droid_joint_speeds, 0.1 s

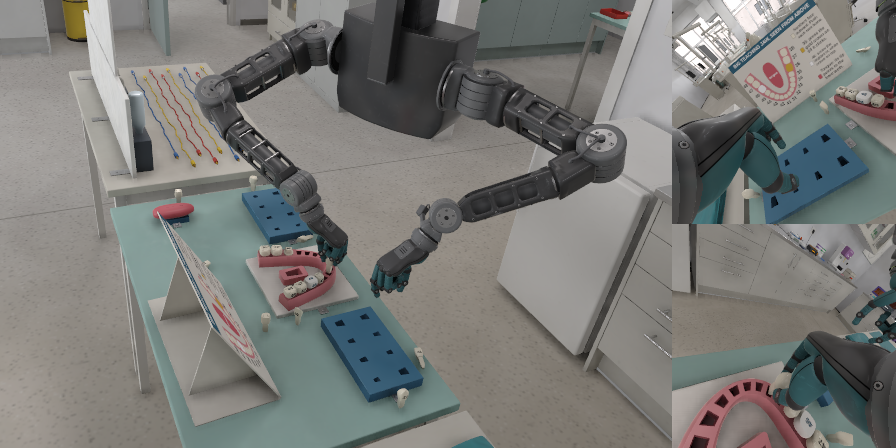R joints 66 28 -106 107 -106 38 156, 320 45 90, 1 -3 -100, -21 98 -3, 8, tips 15 31 124, 15 63 125, 7 45 63, -10 42 56. L joints 92 81 -125 129 -138 33 -139, 413 272 172, 0 1 -100, -87 49 0, 28, tips 15 -17 124, 15 -77 125, 6 -43 74, -10 -40 66. Torso joints 468. Base. Camera 1443 750 1082, -71 -44 -55, -58 81 9

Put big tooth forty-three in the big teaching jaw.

[-0.04, -0.01, -0.01, -0.05, -0.01, -0.03, -0.04, 1.00, 0.000, 0.000, 0.000, 0.000, 0.000, 0.000, 0.000, 0.000, 0.000, 0.000, 0.000, 0.000, 0.00, 0.00, 0.00, 0.00, 0.01, 0.00, -0.01, 0.71, 0.000, 0.000, 0.000, 0.000, 0.000, 0.000, 0.000, 0.000, 0.000, 0.000, 0.000, 0.000, 0.000, 0.000, 0.000, 0.00]
